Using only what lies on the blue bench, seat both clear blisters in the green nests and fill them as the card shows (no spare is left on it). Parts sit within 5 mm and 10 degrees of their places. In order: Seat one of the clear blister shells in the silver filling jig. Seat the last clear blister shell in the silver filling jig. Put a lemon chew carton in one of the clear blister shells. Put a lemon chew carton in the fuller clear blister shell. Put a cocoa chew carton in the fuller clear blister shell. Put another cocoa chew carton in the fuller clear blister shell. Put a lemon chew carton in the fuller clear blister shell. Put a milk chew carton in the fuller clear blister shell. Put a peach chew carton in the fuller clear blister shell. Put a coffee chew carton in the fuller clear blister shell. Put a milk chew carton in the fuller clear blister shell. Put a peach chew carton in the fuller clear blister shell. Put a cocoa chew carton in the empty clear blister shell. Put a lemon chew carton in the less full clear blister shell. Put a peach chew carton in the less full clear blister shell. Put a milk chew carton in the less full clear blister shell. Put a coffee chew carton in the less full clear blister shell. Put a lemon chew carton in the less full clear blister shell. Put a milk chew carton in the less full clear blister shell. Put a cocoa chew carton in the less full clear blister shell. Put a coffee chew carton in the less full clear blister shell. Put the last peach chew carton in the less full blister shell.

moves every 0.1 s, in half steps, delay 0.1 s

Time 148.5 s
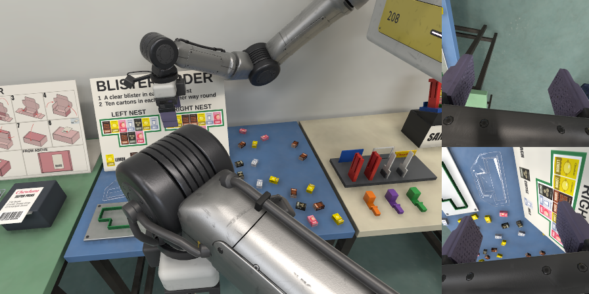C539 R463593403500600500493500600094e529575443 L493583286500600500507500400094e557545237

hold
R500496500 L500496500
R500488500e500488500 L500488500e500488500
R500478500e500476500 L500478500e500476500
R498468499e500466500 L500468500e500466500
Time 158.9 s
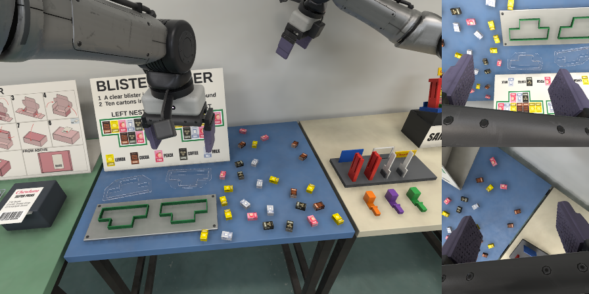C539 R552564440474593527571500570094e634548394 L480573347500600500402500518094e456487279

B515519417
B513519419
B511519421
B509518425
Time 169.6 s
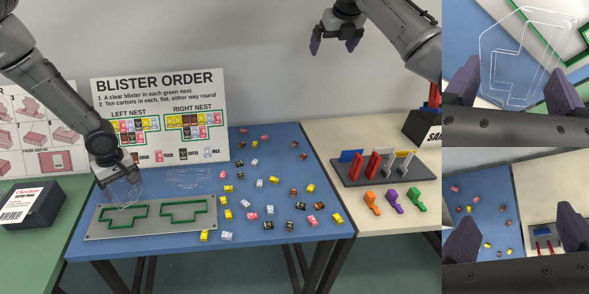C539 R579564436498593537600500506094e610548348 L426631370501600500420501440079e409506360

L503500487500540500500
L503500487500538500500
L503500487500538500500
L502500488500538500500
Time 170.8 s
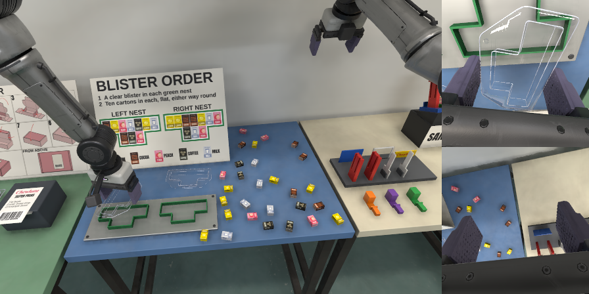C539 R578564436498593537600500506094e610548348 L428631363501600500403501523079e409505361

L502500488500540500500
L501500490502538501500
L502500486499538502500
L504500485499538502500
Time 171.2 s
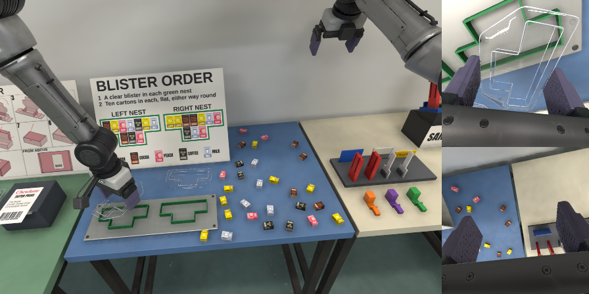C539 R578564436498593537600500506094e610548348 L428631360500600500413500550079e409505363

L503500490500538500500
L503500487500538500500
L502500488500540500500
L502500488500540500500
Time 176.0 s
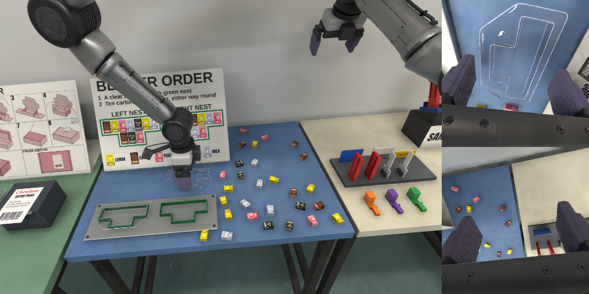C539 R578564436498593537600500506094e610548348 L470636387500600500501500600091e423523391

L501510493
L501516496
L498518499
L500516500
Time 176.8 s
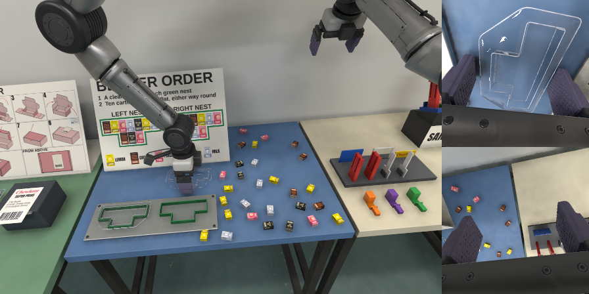C539 R579564436498593537600500506094e610548348 L470641386500600500501500600091e426526391

L500500500
hold
hold
L500498500
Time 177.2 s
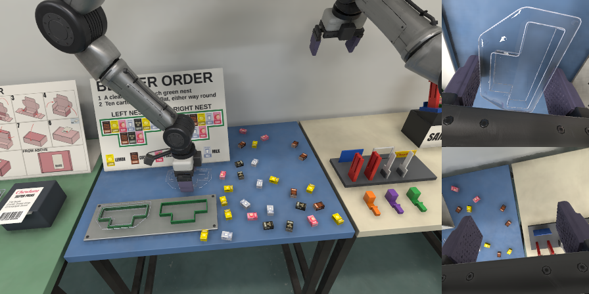C539 R578564436498593537600500506094e610548348 L470641386500600500501500600080e426526391

L500484500
L500470497500498500496
L497464485e479480498
L499466467500498500500
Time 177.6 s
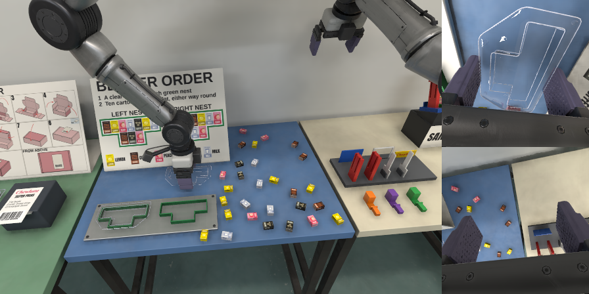C539 R578564436498593537600500506094e610548348 L470636385500600500500500600079e424524390

L501476446500496500500
L499488426500496500500
L501496415500496500500
L501500415500496500500
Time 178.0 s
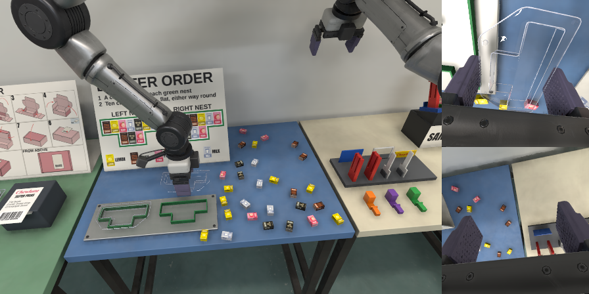C539 R578564436498593537600500506094e610548348 L470632373500600500498500600079e421522385

L499502423500496500500
L499502436500496500500
L499508455e507508480
L500512469500498500500e509510489
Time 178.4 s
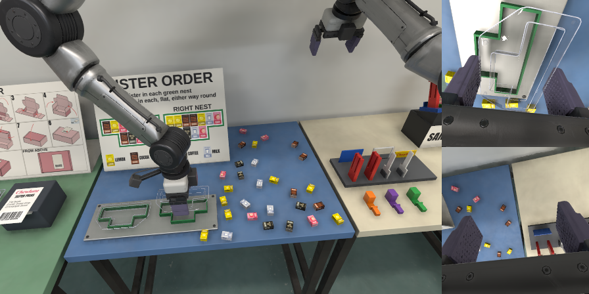C539 R578564436498593537600500506094e610548348 L470632358499600500495500600079e421523375

L502510486
hold
hold
hold
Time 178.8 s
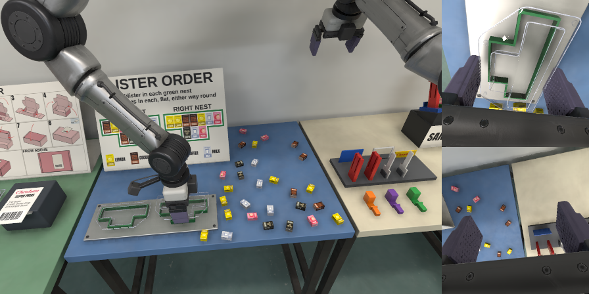C539 R578564436498593537600500506094e610548348 L470634355499600500494500600079e422525373

hold
L501508498
L501518498
L501520498
L499518502
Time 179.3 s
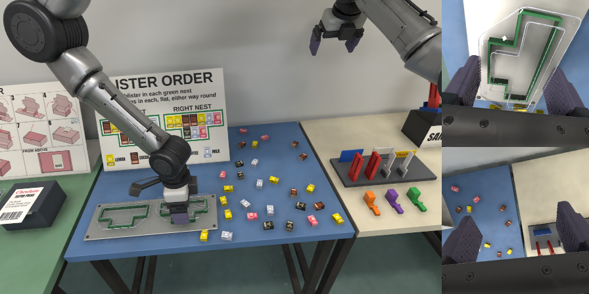C539 R578564436498593537600500506094e610548348 L470636355500600500494500600079e423526373

L499512502
L500508503500500500512
hold
hold
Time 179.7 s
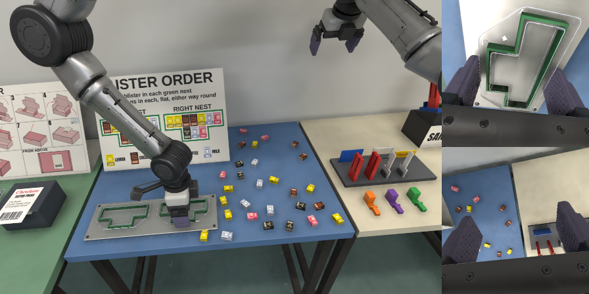C539 R578564436498593537600500506094e610548348 L470639354499600500493500600079e425527373

hold
hold
L500494497
L501486498
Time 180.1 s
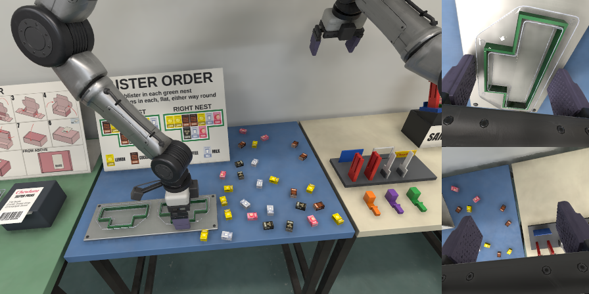C539 R579564436498593537600500506094e610548348 L470639355499600500494500600091e425527373

L507482498500498500500
L517480499498494499460
L538480498498494499460
L558480496501492498460
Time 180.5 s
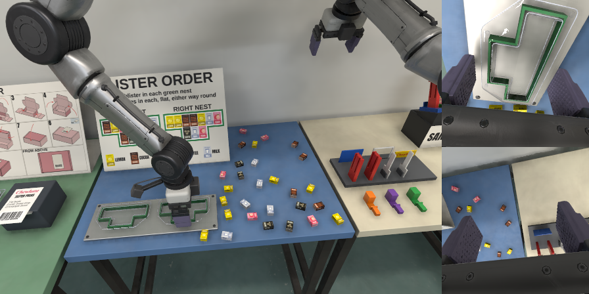C539 R578564436498593537600500506094e610548348 L471636355499600500493500600091e423526373

L579486493501492498460
L590496492500492500460e545540499
L588506495500492500466e554544501
L576512496500492500500e552540497
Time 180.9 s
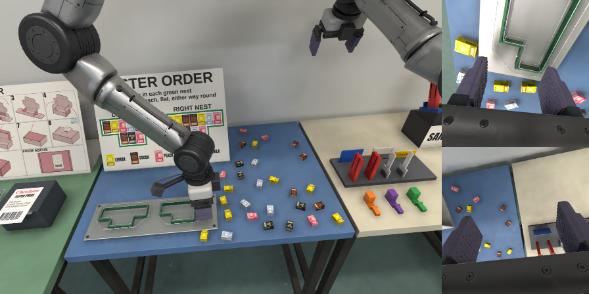C539 R578564436498593537600500506094e610548348 L487633353500600500486500599060e429531372

L554516495500494500500
L534516497500496500500
L514510499
L506502500500498500500
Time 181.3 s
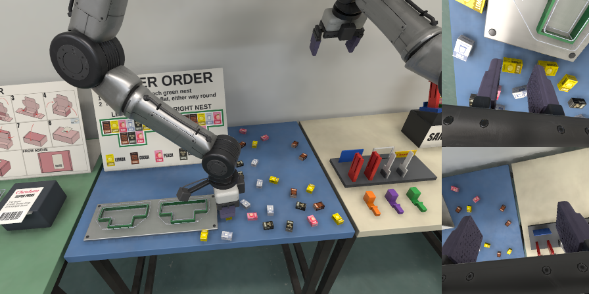C539 R579564436498593537600500506094e610548348 L499635353500600500482500598035e438538371

hold
hold
L500512497500498500500
L498524496
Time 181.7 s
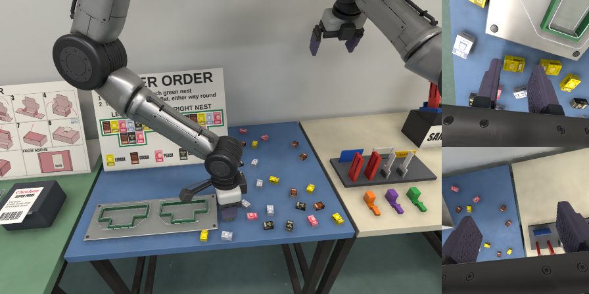C539 R578564436498593537600500506094e610548348 L500636353500600500481500598035e439538371

L501524496500498500500
L501516498
L500508500
hold
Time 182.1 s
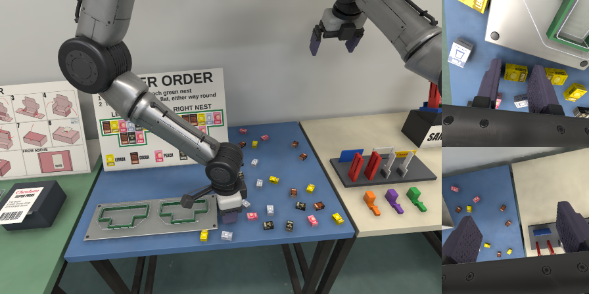C539 R579564436498593537600500506094e610548348 L500640352500600500479500598035e441540370

hold
L500500500500500500486
hold
hold
hold
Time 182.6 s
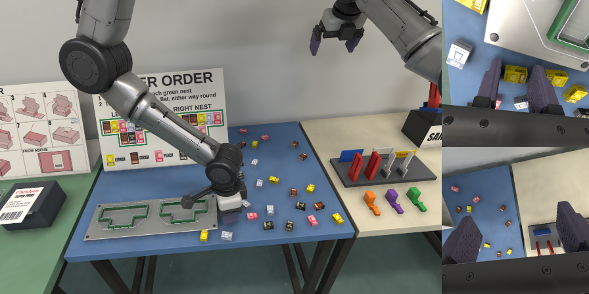C539 R578564436498593537600500506094e610548348 L500641352500600500479500598033e442540370

hold
hold
L500498500500500500495
L500484500
L497470500500502500500
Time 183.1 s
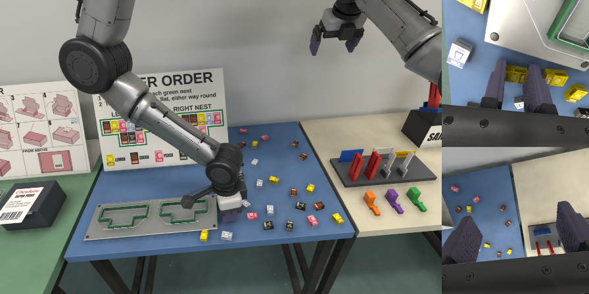C539 R579564436498593537600500506094e610548348 L500640352500600500479500598025e442540370

L482464503500504500500
L465466504500504500500
L441474508500506500500e452466514
L426482511500508500500
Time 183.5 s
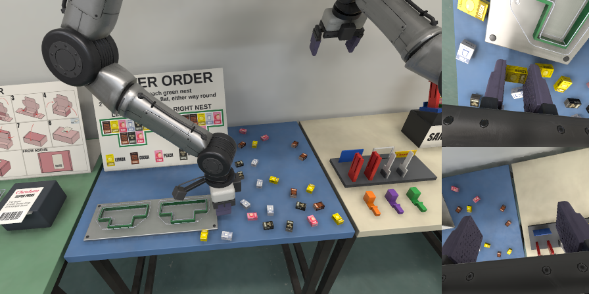C539 R579564436498593537600500506094e610548348 L497634353500600500482500598025e435536370

L415490514500506500500
L410496510500506500500
L406500512500506500500
L409502512500508500500
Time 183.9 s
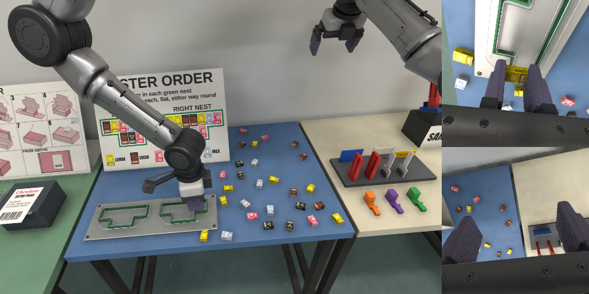C539 R578564436498593537600500506094e610548348 L477631355500600500487500599025e424527373

L420504511500508500500e468464510
L434506510500506500500e478474510
L451510508500504500500
L468514504500504500500
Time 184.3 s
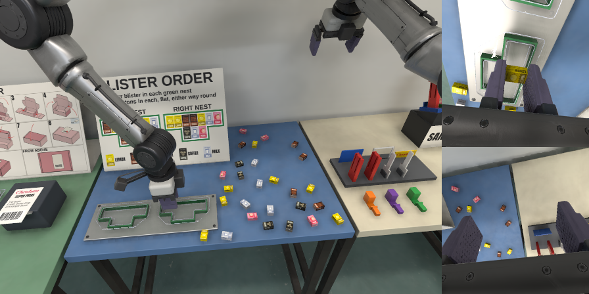C539 R578564436498593537600500506094e610548348 L461632357500600500492500600025e417519374

L485510503
hold
hold
hold
L501506498
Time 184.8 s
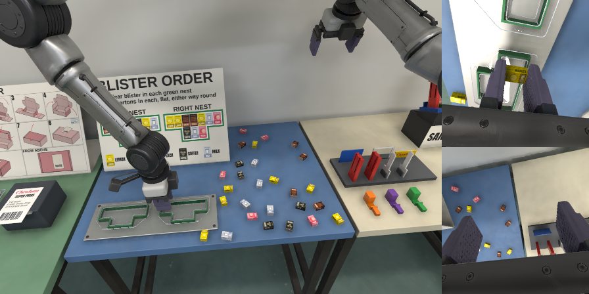C539 R578564436498593537600500506094e610548348 L458634358500600500493500600025e417518374

L501512498
L503514500
L499510502
L497506500
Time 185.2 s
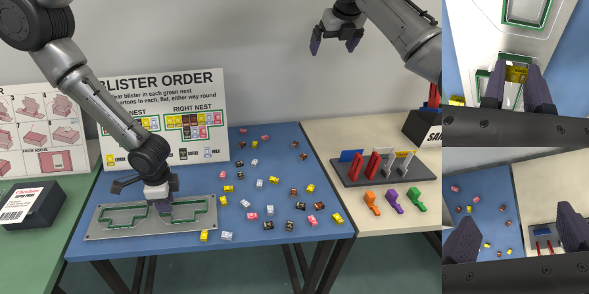C539 R579564436498593537600500506094e610548348 L458636358500600500493500600025e418520374

L498504499500500500510
hold
L500502500
hold
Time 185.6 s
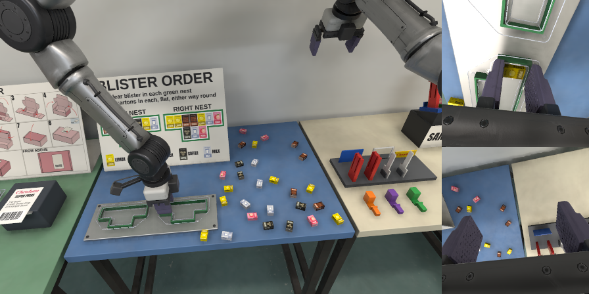C539 R579564436498593537600500506094e610548348 L458637358500600500493500600033e418520374

L500498500
L509490502500492500500
L519484505500482500497
L539480512500474500500
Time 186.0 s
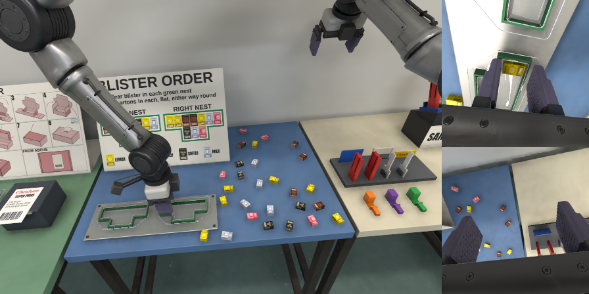C539 R578564436498593537600500506094e610548348 L458636358500600500491500600035e418520374

L561482520500468500500
L585490527500466500500
L602498531500464500500e539542509
L609500532500464500500e548548512
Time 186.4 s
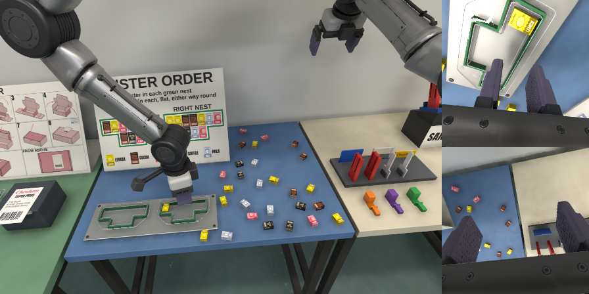C539 R578564436498593537600500506094e610548348 L473632363500600500467500594032e420523373

L609500535500464500500e553548508
L608500533500464500500e557548504
L608500533500464500500e562548500
L606500532500466500500e565548500
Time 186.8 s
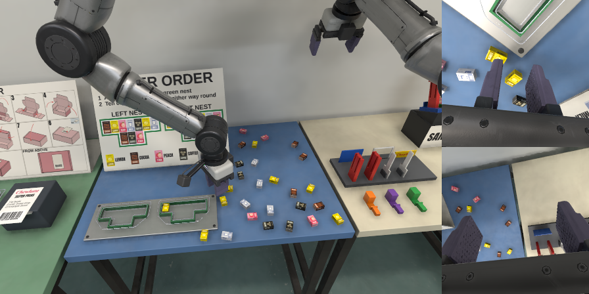C539 R578564436498593537600500506094e610548348 L493632369500600500445500584032e431533375

L605500534500466500500e571546500
L607500535500464500500e577544499
L605500534500464500500e581540497
L596506529501464498500e578536495
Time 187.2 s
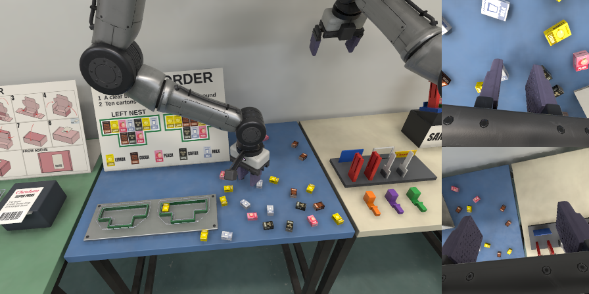C539 R578564436498593537600500506094e610548348 L519633377500600499423501564032e447543375

L579512525503466500500
L555516518502472501500
L538516511500478500500
L519510505
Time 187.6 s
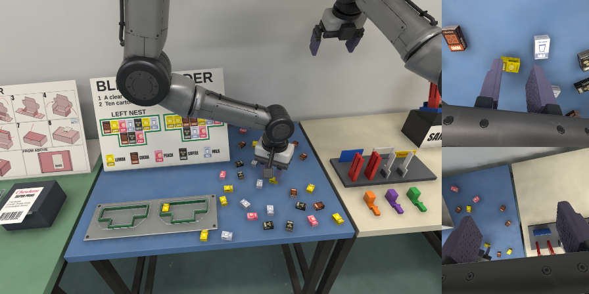C539 R579564436498593537600500506094e610548348 L534635382500600500411500545032e462549374

L504502501500496500500
hold
hold
L498512499500504500500
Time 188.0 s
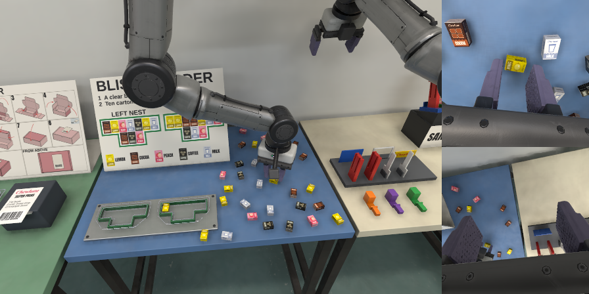C539 R578564436498593537600500506094e610548348 L535636382500600500409500542032e464550373

L496524499500506500500
L496524499
L500516500
hold
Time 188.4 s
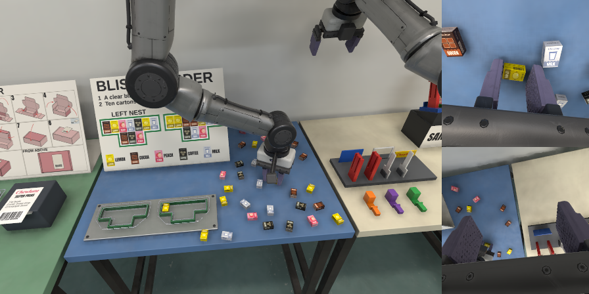C539 R578564436498593537600500506094e610548348 L535640382500600500410500544032e466550373

L500502500
hold
L498500499500502500489
L500500500
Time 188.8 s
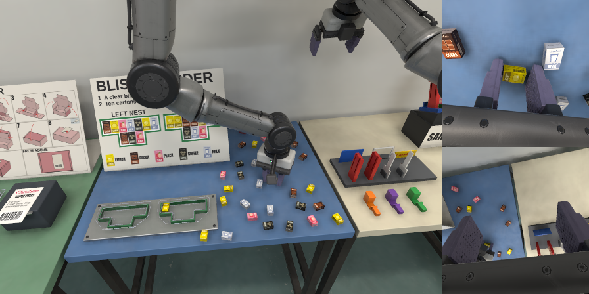C539 R578564436498593537600500506094e610548348 L535641382500600500410500544032e466551373

hold
hold
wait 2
L500492500500500500495
L500478500500504500500
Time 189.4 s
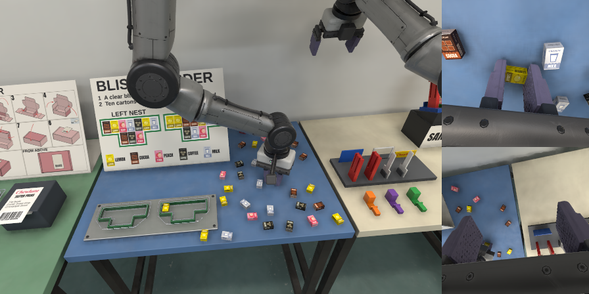C539 R578564436498593537600500506094e610548348 L535641382500600500411500545025e466551373

L490466497500512500500
L471464491500522500500e454486514
L445470482500530500500e437478515
L420478474500534500500e424470509
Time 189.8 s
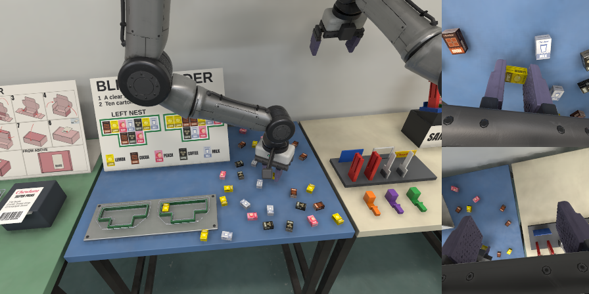C539 R579564436498593537600500506094e610548348 L532634381500600500415500552025e461549375

L404486468500536500500e417462506
L396494465500538500500
L393500465500538500500
L391502465500536500500
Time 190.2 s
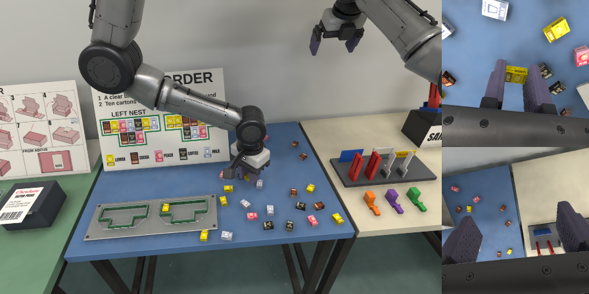C539 R578564436498593537600500506094e610548348 L513631375500600500431500573025e444541376

L391500465499536502500
L391500465499538502500e436450504
L393500465500538500500e442450504
L392500467500536500500e446450499
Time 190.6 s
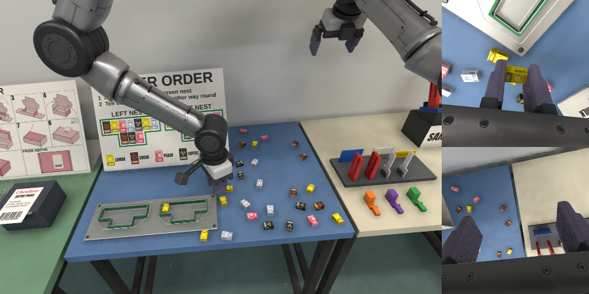C539 R578564436498593537600500506094e610548348 L490631367500600500454500589025e429531375

L399502467498536499500e456456497
L412504471500536500500e467464499
L431508479500534500500e480476499
L453514484499528502500e492490501
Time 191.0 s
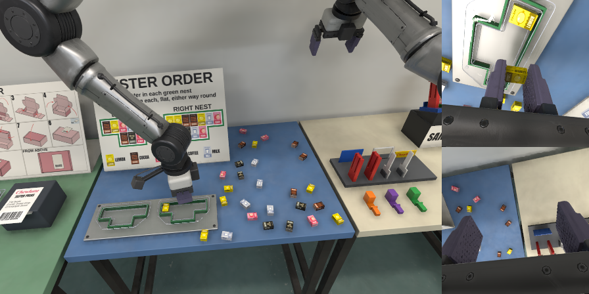C539 R578564436498593537600500506094e610548348 L469632360500600500479500598025e419522375

L471512491499518502500e499498502
L490506497e499500502
hold
L500500500500500500500
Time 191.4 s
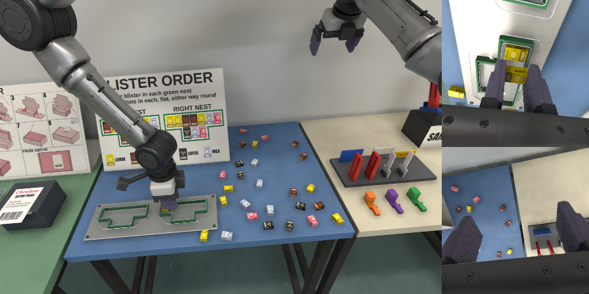C539 R579564436498593537600500506094e610548348 L462634358500600499494501600025e418520375

L500500500
L500504500
L501510498
L501512498
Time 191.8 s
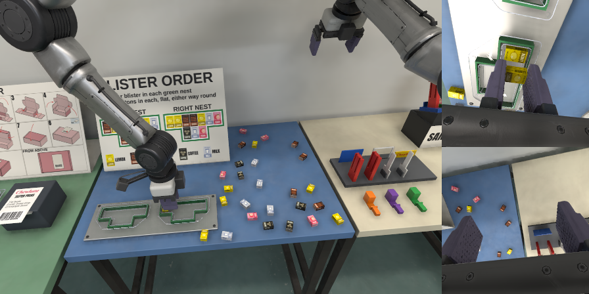C539 R578564436498593537600500506094e610548348 L462634358500600499494500600025e418521375

L501512498
L498508499
L496506499
L496504502500500500510
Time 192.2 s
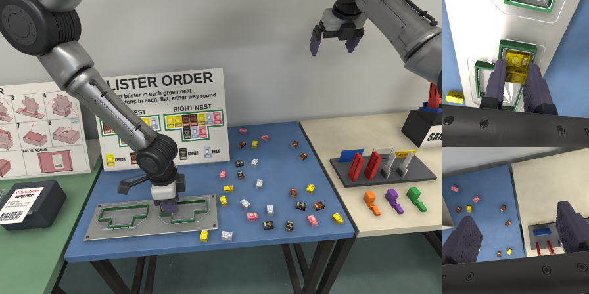C539 R579564436498593537600500506094e610548348 L462636358500600499494501600025e420522375

hold
hold
L500500500
hold
